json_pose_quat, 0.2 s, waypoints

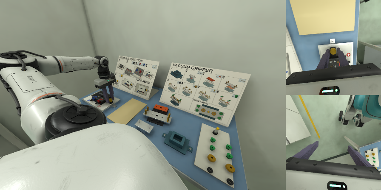R 321 -310 257, 0 0 -100, 0 100 0, 128. L 153 671 50, 0 0 -100, -85 -53 0, 33. Base. Head 63 33. Camera 111 79 443, 38 75 -55, 89 -46 0
{"right": {"position": [0.321, -0.310, 0.257], "rotation": [0.000, 0.000, 1.000, 0.000], "gripper": 0.128}, "left": {"position": [0.153, 0.671, 0.050], "rotation": [0.002, 0.873, -0.487, -0.001], "gripper": 0.033}, "base": [0.000, 0.000, 0.000], "head": [1.098, 0.578]}

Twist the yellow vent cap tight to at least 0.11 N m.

{"left": {"position": [0.153, 0.672, 0.049], "rotation": [0.002, 0.967, -0.253, 0.000]}}
